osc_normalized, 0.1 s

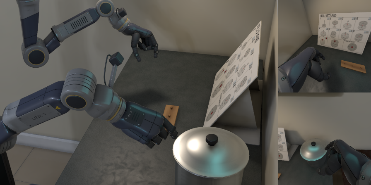R 598 -241 279, 18 55 -82, 95 -31 0, 49, tips 15 3 124, 15 91 125, 6 43 74, -10 40 66, -21 39 60. L 469 316 171, 29 -40 -87, -82 -58 0, 34, tips 15 -13 124, 15 -80 126, 6 -44 74, -10 -40 67, -22 -39 59. Base. Camera 719 -976 884, -18 81 -55, 98 20 -3

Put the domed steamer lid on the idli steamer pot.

done
